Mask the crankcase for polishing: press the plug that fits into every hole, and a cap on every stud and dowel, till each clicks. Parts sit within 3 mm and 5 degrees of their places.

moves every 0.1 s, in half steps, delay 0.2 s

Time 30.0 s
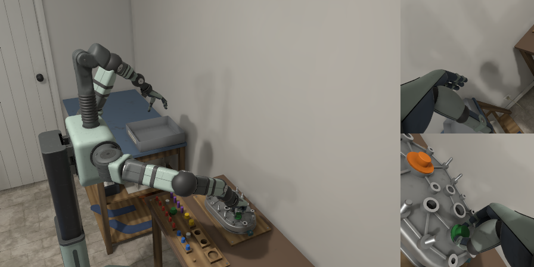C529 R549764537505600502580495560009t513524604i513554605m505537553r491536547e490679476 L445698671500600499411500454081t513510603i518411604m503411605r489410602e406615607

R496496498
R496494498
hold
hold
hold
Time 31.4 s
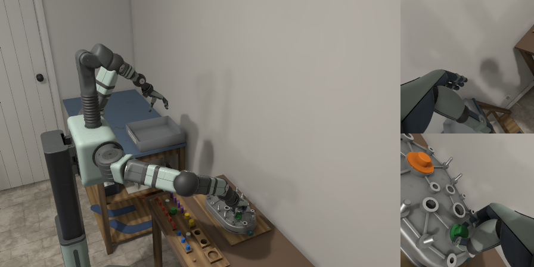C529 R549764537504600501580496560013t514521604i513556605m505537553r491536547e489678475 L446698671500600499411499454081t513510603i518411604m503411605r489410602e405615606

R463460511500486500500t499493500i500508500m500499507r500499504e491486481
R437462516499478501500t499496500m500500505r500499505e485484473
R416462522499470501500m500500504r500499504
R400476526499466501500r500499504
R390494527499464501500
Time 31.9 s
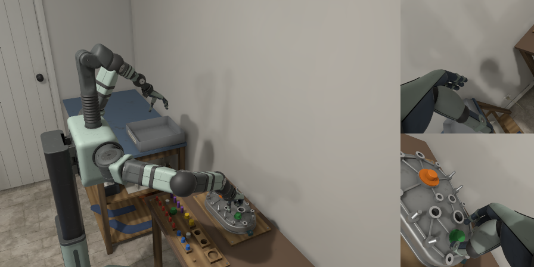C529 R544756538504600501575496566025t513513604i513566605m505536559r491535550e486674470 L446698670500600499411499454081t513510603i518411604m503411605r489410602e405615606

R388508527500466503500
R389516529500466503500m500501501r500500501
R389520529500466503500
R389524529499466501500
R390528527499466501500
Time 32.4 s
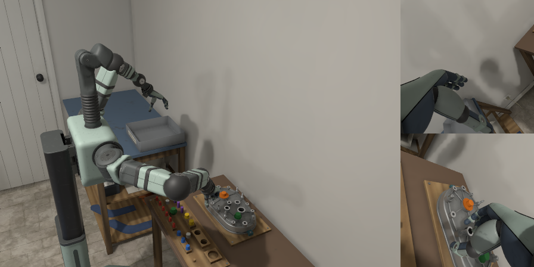C529 R515754546502600501549498587026t512512604i513566605m505536562r491534555e483674464 L446698670500600499411499454081t513510603i518411604m503411605r489410602e405614606

R393532527500466503500
R396540527500466503500e518528527
R402546525500466500500e519534534
R422542520500472500500
R446532513501480501500
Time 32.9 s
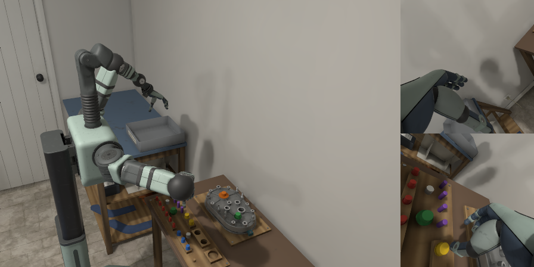C529 R487763553501600500520500598027t512512604i513566605m505537563r491534556e486677469 L446698671500600499411499454081t513510603i518411604m503411605r489410602e406614606

R470516506
hold
R497500500500500500500
hold
Rt500502500i500498500
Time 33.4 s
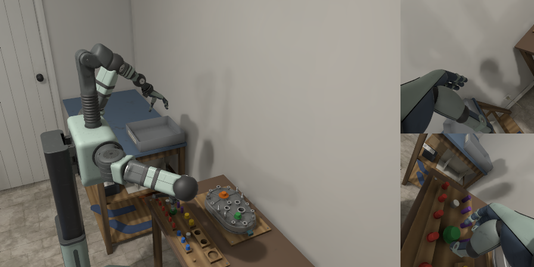C529 R475770557500600501505499600027t512512604i513566605m505537563r491534556e489682474 L446698671500600499411499454081t513510603i518411604m503411605r489410602e405615606

R499512501t500505500i500495500
R497526503t500505500i500495500
R496530501t500505500i500495500
R497520500t500504500i500495500
R497510500t500504500i500495500
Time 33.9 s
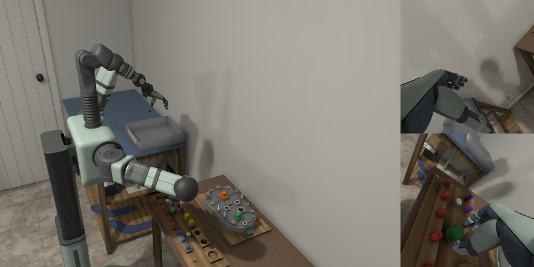C529 R474774557500600500505500600021t513516604i513562605m505537563r491534556e489684476 L446698671500600499411499454081t513510603i518411604m503411605r489410602e405615606

Rt500504500i500494500
R497500500t500504500i500494500
Rt500504500i500494500
Rt500501500i500498500
R499500499t500505499i501494498m500500499r500500499
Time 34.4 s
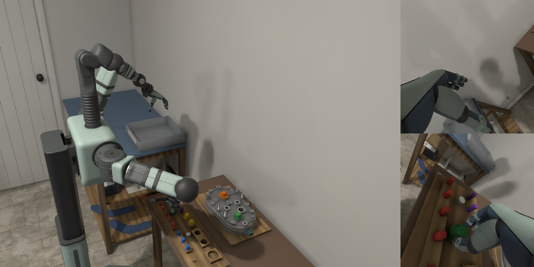C529 R474776557500600500505500600012t513521605i513554606m505537563r491534556e490686477 L446698671500600499411499454081t513510603i518411604m503411605r489410602e405615606

Rt501510497i502490496m500500497r500500497
R499498499t501512497i502489496
R497480500m500500497
R500458500t501512497i502489497m500500497r500500498
R506448500500504500500i501489497r500500498
R516444499500510500500m500500497r500500498
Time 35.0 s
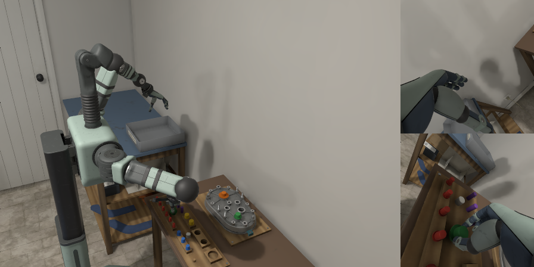C529 R474774557500600500505500600011t513522604i513553605m506537560r491534553e490685476 L446698671500600499411499454081t513510603i518411604m503411605r489410602e405615606

R534434498499516499500
R554426496499522499500m500500498r500500498e486458477
R574434493500524500500m500500498
R589448492500524500500
R599464491500524500500m500500498r500501498
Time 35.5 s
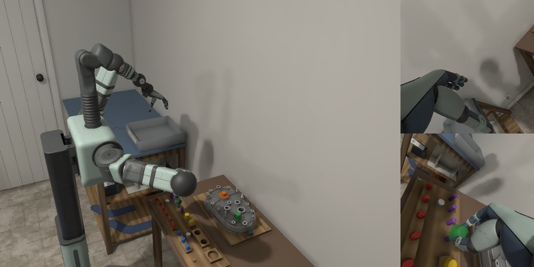C529 R482758556501600500516500599011t513522604i513553605m506537556r491534550e487675471 L446698671500600499411499454081t513510603i518411604m503411605r489410602e405615606

R605476491500524500500
R606486490500524500500
R608490491499524499500
R606498490499524499500m500501499r500501499
R606502490499524499500e515506527
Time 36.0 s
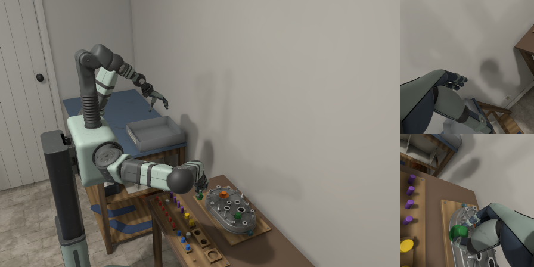C529 R508750554500600500537500593011t513522604i513553605m506537553r491535548e485670469 L446698671500600499411499454081t513510603i518411604m503411605r489410602e405615606

R606510490500524500500
R605514491500524500500
R602522491499524499500
R595528492500522497500
R577528493500518497500
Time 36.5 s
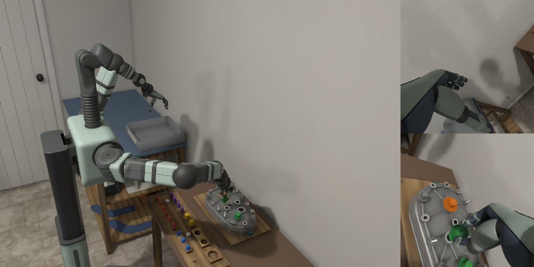C529 R537751551499600500556500583011t513522604i513553605m506538553r491536547e489671477 L446698670500600499411499454081t513510603i518411604m503411605r489410602e405614606

R552524494501514499500
R527518496500508500500
R507514499
R497508500
R496502498500502497500
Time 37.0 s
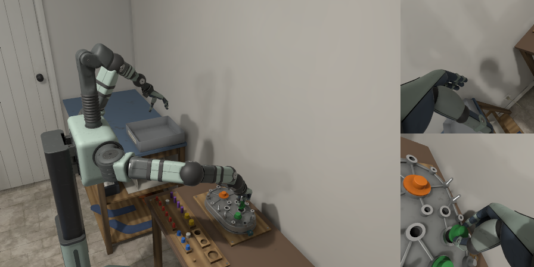C529 R555758549499600500568500574011t513522604i513553605m506538553r491536547e493676488 L446698671500600499411499454081t513510603i518411604m503411605r489410602e405614606

R497498500
hold
hold
R496498501501498499500
R494502500503498497500
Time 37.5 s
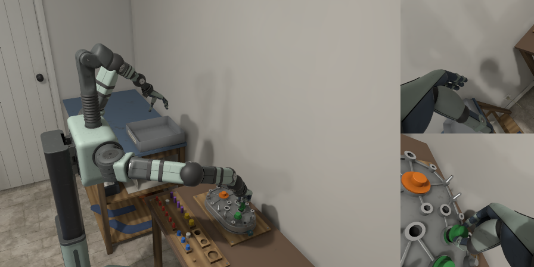C529 R555759549500600500568500573011t513522604i513553605m506538553r491536547e493677488 L446698671500600499411499454081t513510603i518411604m503411605r489410602e405614606

R494510500503500497500
R496516498
hold
hold
R497498500
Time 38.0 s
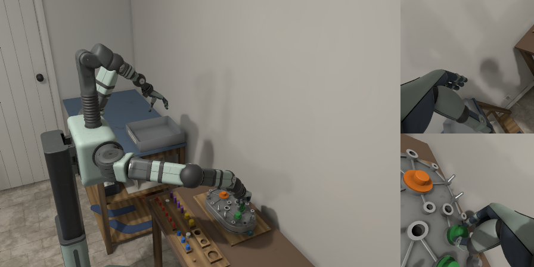C529 R554762549502600502568498573011t513522604i513553605m506538553r491536547e493678487 L446698670500600499411499454081t513510603i518411604m503411605r489410602e405614606

R497498500
R497500500t500514496i502486495
R497508500t501519494i503481493
R497518500t501520494
R497524497t502520494
R496528496
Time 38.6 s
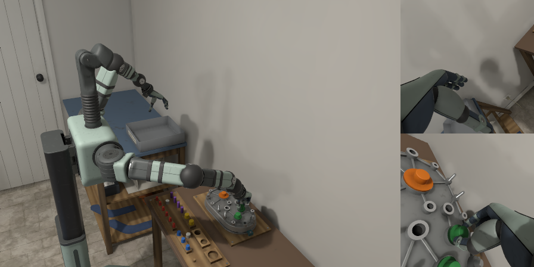C529 R554763549502600502568497573011t512522604i513553605m506538553r491536547e493679487 L446698671500600499411499454081t513510603i518411604m503411605r489410602e405614606

R494536494
R495544491i503481493
R496546493
R497542491
R497526494e497516494
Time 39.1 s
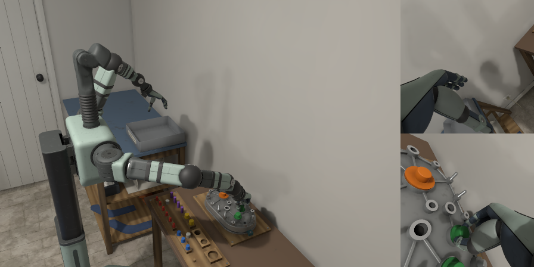C529 R554764550503600503568496573010t512523604i513553605m506538553r491536547e494681489 L445697670500600499411500454081t513510603i518411604m503411605r489410602e406614607

R499506496
R499500496
R497496497
hold
hold
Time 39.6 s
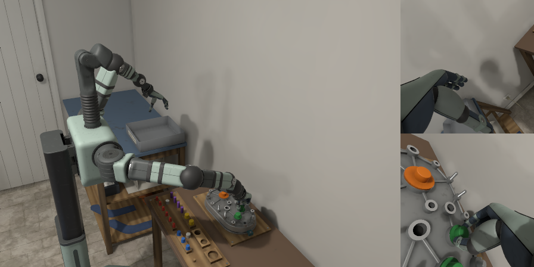C529 R555764550501600502568498573011t513521604i513552605m506538552r491536547e493681488 L446698671499600499411499454081t513510603i518411604m503411605r489410602e406615607

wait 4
Rt501510498i502490497
R499500499t500499500i500499500
Ri500501500
hold
Rt500499500i500501500
R497496500
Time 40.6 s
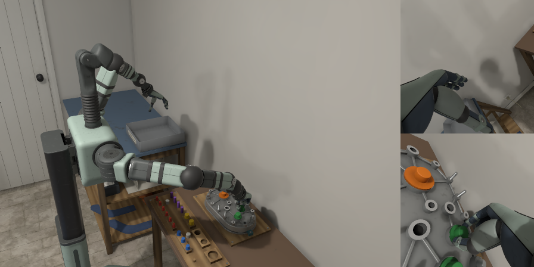C529 R555764549502600502568497573013t513521604i513554606m506538552r491536547e493681487 L446698671500600499411499454081t513510603i518411604m503411605r489410602e405614606

R497484500t500495500i500505500
R496470498t500492500i500510499m500499504r500499504
R482462495500502500500i500511499m500499505
R462464492t500496500i500506500r500499504
R438464487500504500500t500499500i500502500m499500505r500499505
R417466483499508501500m499500505
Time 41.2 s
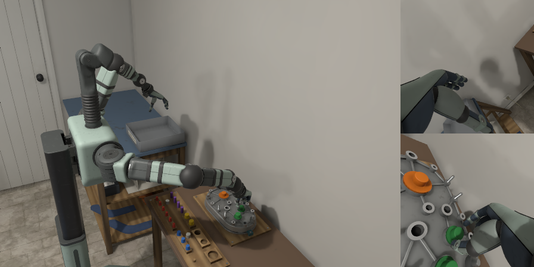C529 R553759549502600502568498573024t513514604i513563605m506537555r491535550e493677485 L446698671500600499411499454081t513510603i518411604m503411605r489410602e405614606

R401478478499508501500r500499504
R394492476499508501500r500500502
R392506476499508501500e473512446
R392516476499508501500e476516454
R396526475500506500500
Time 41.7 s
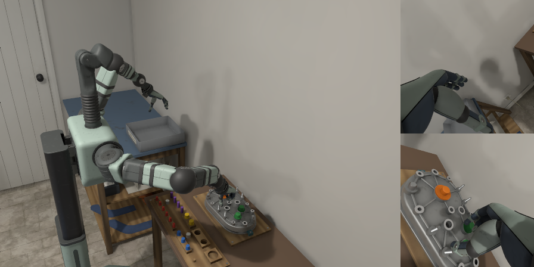C529 R535753545501600501572498569026t512513604i513565605m505537561r492534555e486672470 L446698670500600499411499454081t513510603i518411604m503411605r489410602e405614606

R399532478500506500500
R404546478499508501500
R417554483500508503500
R437552486500506503500
R458542491499504501500
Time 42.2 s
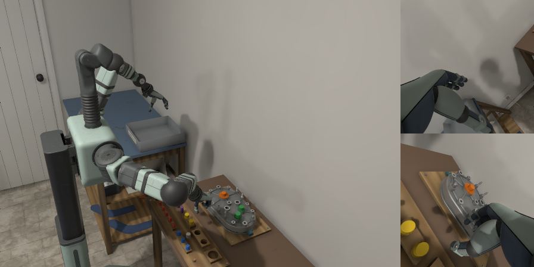C529 R506761538501600500577499563026t512513604i513565605m505537562r492534556e481677461 L446698670500600499411499454081t513510603i518411604m503411605r489410602e405614606

R479524495
hold
R497500500
hold
R497500500t500502500i500498500
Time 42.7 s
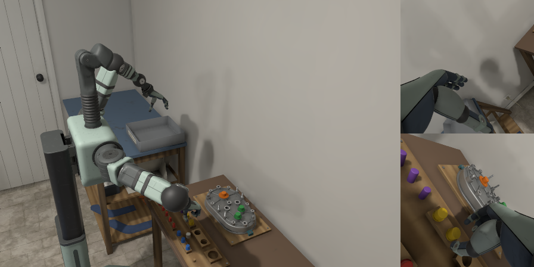C529 R496770536500600500580500561026t512513604i513565605m505537562r492534556e481682461 L446698671500600499411499454081t513510603i518411604m503411605r489410602e406615606

R499512501t500505500i500495500
R497526503t500505500
R497528503t500505500i500495500
R497520500t500504500i500495500
R499510499t500504500
R497502500t500504500i500495500
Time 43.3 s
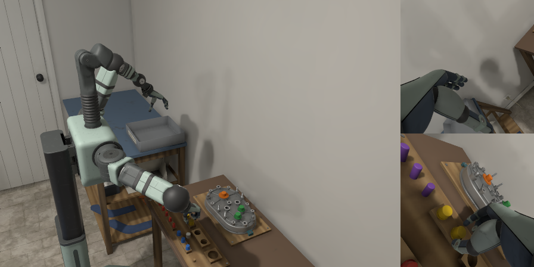C529 R496774536500600500580501561019t513518605i513561605m505537562r492534556e482684462 L446698671500600499411499454081t513510603i518411604m503411605r489410602e405614606

Rt500504500i500495500
Rt500504500i500495500
Rt500504500i500495500
R499500501t500501500i500498500
Rt501505498i501494498r500500499
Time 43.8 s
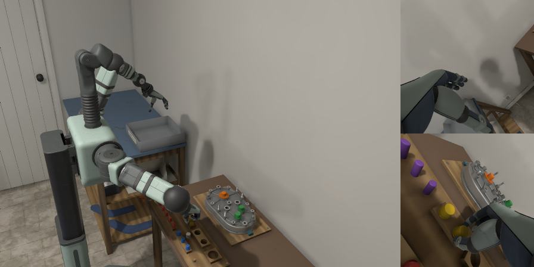C529 R496776536500600500580500561011t513523605i513555606m505537562r492534556e482685463 L446698670500600499411499454081t513510603i518411604m503411605r489410602e405614606

R497498500t501510497i501490497m501500497r500500497
R499480499t501512496i501489496
R500458500t501511497
R511450506501498499500t501511497i502489496m500500497r500500498e492482489
R525450512i502489497r500500498
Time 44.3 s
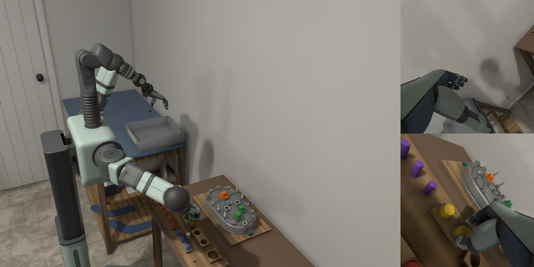C529 R496775536500600500579500561009t513524604i513553605m506537560r492534553e482684462 L446698671500600499411499454081t513510603i518411604m503411605r489410602e405615606

R548444518500494500500m500500497r500500498
R567434527500490500500
R580434531499490501500m500500498r500500498
R586440534499490501500
R590454536500492500500m500500498r500501498
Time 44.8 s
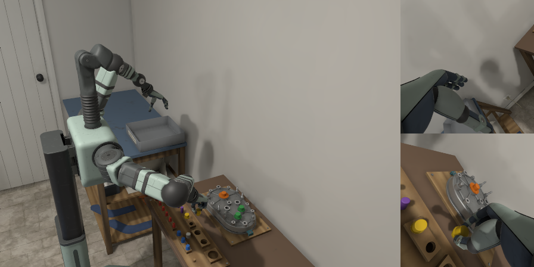C529 R506760540500600501577500564009t513524604i513553605m506537556r492534551e482677462 L446698670500600499411499454081t513510603i518411604m503411605r489410602e405615606

R591468537500492497500
R586496534500490497500e528500556
R576524530500490500500m500501499r500501499e527518554
R553540521500492500500
R531540512
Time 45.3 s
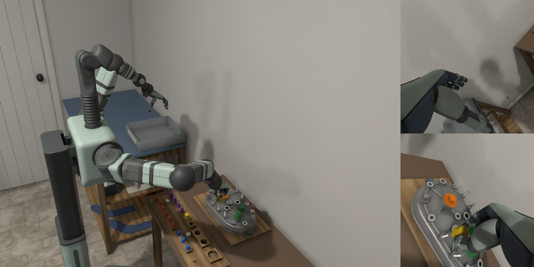C529 R530750549500600500571500570009t513524604i513553605m506537554r492535548e488670473 L446698671500600499411499454081t513510603i518411604m503411605r489410602e405615606

R513530505501498499500
R500520500
R496508498
R497502500
hold
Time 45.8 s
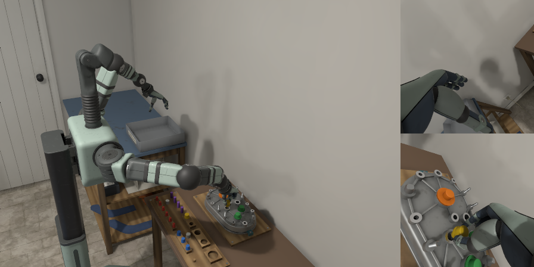C529 R538759552500600500568500573009t513524604i513553605m506538553r491536548e491675481 L446698671500600499411499454081t513510603i518411604m503411605r489410602e405615606

hold
R496500498502500496500
R494502497503500494500
R494508497
R496514498
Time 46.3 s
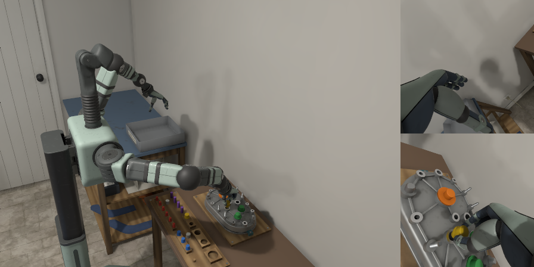C529 R538760552501600501568499573009t513524604i513553605m506538553r491536548e491676480 L446698671500600499411499454081t513510603i518411604m503411605r489410602e405615606

hold
R499504501
hold
R497498500
R497498500t501513497i502487496r500501499
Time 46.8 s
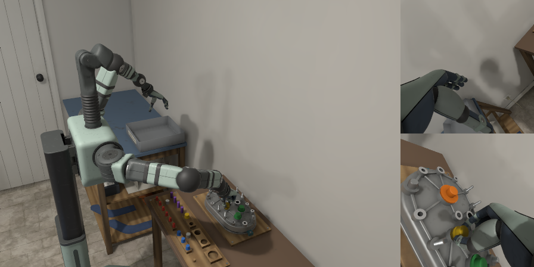C529 R538763552502600502568497573009t513524604i513553605m506538553r491536548e491677480 L446698671500600499411499454081t513510603i518411604m503411605r489410602e405615606

R497508500t501516495i502484494
R497518500t501517495
R497524497i503483494
R496526496
R494534494
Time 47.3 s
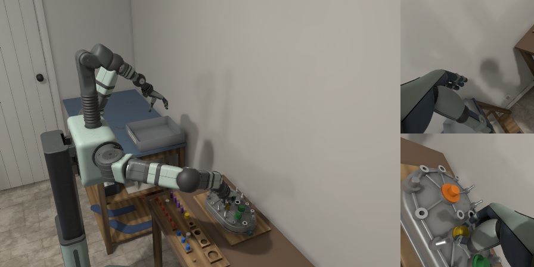C529 R538764552502600502568497573009t512524604i513553605m506538553r491536547e491678481 L446698670500600499411499454081t513510603i518411604m503411605r489410602e405615606

R494540494
R494540494
R494536494
R496520496
R496504498
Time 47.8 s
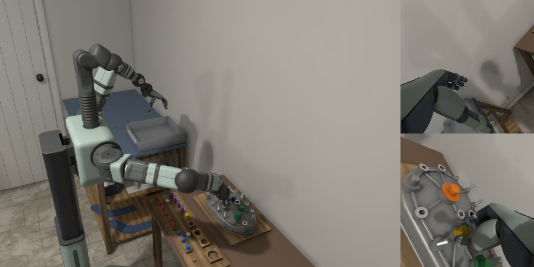C529 R538765552504600503568495573009t512524604i514552605m506538553r491537547e492679481 L445698670500600499411500454081t513510603i518411604m503411605r489410602e406615607

R496498498
R496496498
R494496500
R494496500
hold
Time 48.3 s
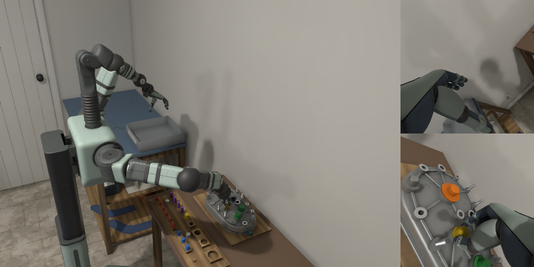C529 R538765552502600502568497573009t512523604i515552605m506538553r491537547e491678481 L446698671499600499411499454081t513510603i518411604m503411605r489410602e405615606

hold
R496498501t501513496i501487495
R496500501t500505499i500496499
Rt500499500i500501500
hold
R497498500i501500500
R497496500t501499500i501500500
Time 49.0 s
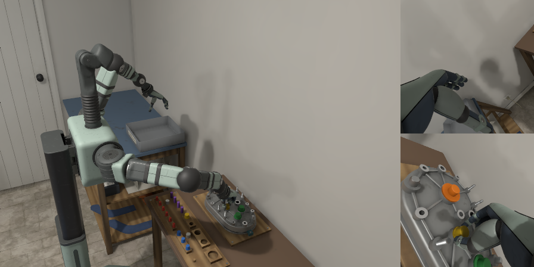C529 R538764552502600502568497573010t512523605i514554605m506538553r491537547e491678481 L446698670500600499411499454081t513510603i518411604m503411605r489410602e405615606

R497484500t501497500i501502500
R497468500t501493500i500507500m500499503r500499502
R493456498t500491500i498511500m500499506r500498505e496484490
R484450498500504500500t500494500i498509500m500498506r500498506e493484484
R466444496499506501500i498504500m499499506r500498506
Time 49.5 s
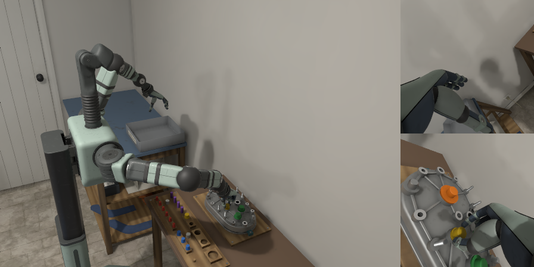C529 R538761552502600502568497573015t513520605i515557606m506538553r491536547e491676480 L446698671500600499411499454081t513510603i518411604m503411605r489410602e405615606

R448442495499508501500r500499504
R427460493500508500500
R410484490500508500500
R404512489499508501500m500500501r500500501
R405530491499508501500
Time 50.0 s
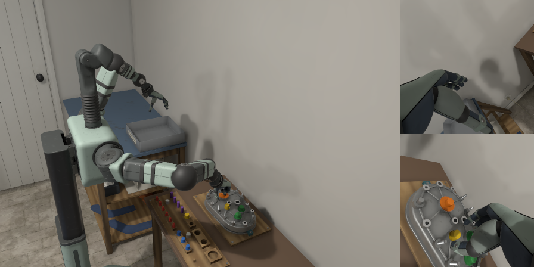C529 R527749551502600501572498570024t512514604i513565606m505536561r492534555e487670473 L446698671500600499411499454081t513510603i518411604m503411605r489410602e405615606

R407546489499508501500
R413552490499508501500e507530507
R417560491499506501500
R427564493499506501500
R442556495500506503500
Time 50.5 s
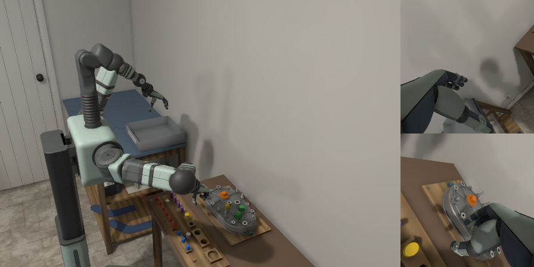C529 R503757548501600500577499564024t512514604i513565606m505536562r492534555e487674471 L446698671500600499411499454081t513510603i518411604m503411605r489410602e405614606

R460542496501506501500
R479524498
hold
hold
R499498499
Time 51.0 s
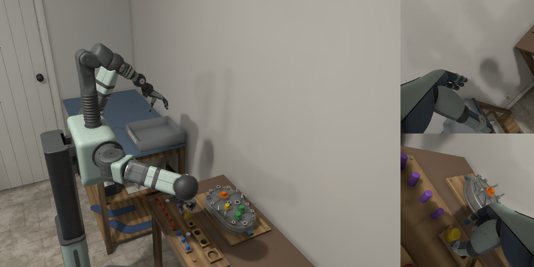C529 R491770547500600500580500560024t512514604i513565606m505536562r492534555e489682475 L446698671500600499411499454081t513510603i518411604m503411605r489410602e406614606

R499500499t500502500i500497500
R497512500t500505500i500494500
R497524500t500505500i500494500
R497526500t500505500i500493500
R499520499t500504500i500493500
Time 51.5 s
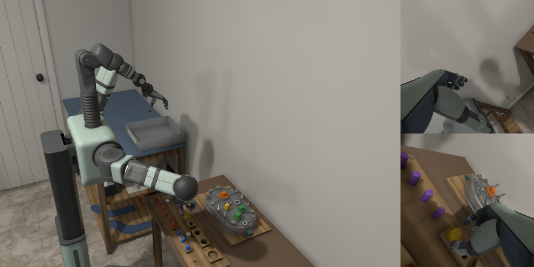C529 R491771547500600500580500560022t513515605i513563606m505536562r492534555e489683475 L446698671500600499411499454081t513510603i518411604m503411605r489410602e406614606

R497510500t500504500i500493500
Rt500504500i500493500
R497500500t500505500i500498499
Rt500505500
Rt500501500i501494499
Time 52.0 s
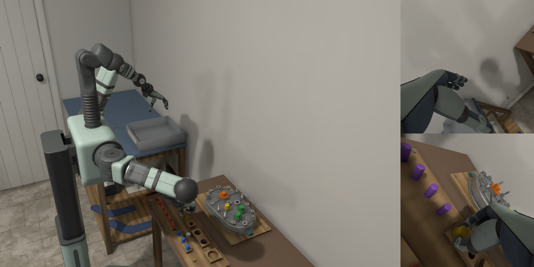C529 R491776547500600500580500560011t513521605i513554606m505536562r492534555e489686475 L446698671500600499411499454081t513510603i518411604m503411605r489410602e406614606

Rt500504499i501489498m500500499r500500499
Rt501508497i502485496m500500497r500500497
R497498500t501511497i503484495
R497480500m500500497
R500460500i502486496m500500497r500500498
